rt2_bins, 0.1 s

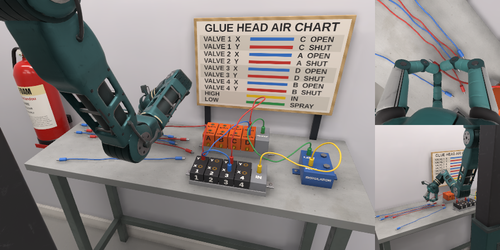R 506 110 77, 27 28 -92, 35 -92 -18, 8, tips 0 -6 132, 13 7 136, -14 8 136. Base. Camera -189 -326 534, 80 35 -48, 37 -93 -5

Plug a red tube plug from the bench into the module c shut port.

0 128 127 129 128 128 128 255 128 128 128 128 128 128 128 128 128 128 128 128
